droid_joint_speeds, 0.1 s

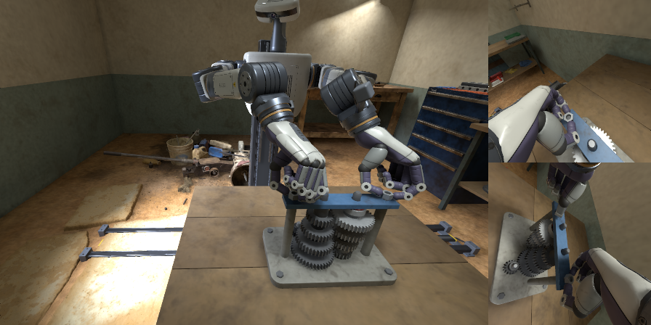R joints 87 10 -73 37 78 -57 -34, 805 -96 158, 24 -19 -95, 62 79 0, 7, tips 18 31 106, 18 63 108, 7 44 74, -10 40 66, -22 39 60. L joints 89 -2 -84 35 42 -83 114, 802 85 157, 36 -15 -92, -38 -93 0, 6, tips 18 -31 107, 18 -62 108, 6 -43 74, -10 -41 66, -22 -39 60. Torso joints 604. Base. Camera 1124 -206 386, -90 6 -43, 5 100 3

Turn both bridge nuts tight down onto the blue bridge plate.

[0.00, 0.02, 0.00, 0.04, -0.01, 0.00, 0.02, 0.98, 0.000, 0.022, -0.010, 0.004, -0.020, -0.012, 0.000, -0.007, -0.025, 0.000, 0.000, -0.010, -0.002, -0.001, -0.020, 0.00, 0.01, 0.00, 0.03, 0.00, -0.02, 0.01, 0.97, 0.000, -0.023, -0.006, 0.003, 0.023, -0.006, 0.000, 0.002, -0.018, 0.000, 0.000, -0.015, 0.004, -0.005, -0.010, 0.000, 0.000, 0.000, 0.00]
